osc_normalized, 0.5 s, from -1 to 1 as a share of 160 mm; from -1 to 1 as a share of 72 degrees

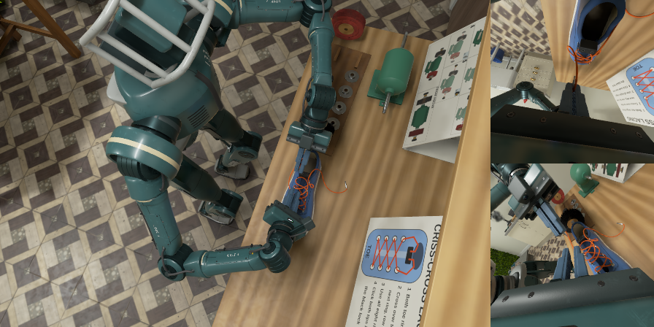R 416 -151 196, -3 89 -46, 87 -20 -45, 8. L 410 -73 203, -4 -73 -68, 100 -6 1, 3. Base. Camera 471 -415 1252, -19 28 -94, 94 32 -10

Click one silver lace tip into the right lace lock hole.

[0.083, -0.020, -0.189, 0.002, 0.152, -0.047, 0.83, 0.040, 0.046, -0.205, 0.088, 0.001, -0.001, 1.00, 0.000, 0.000, 0.000]
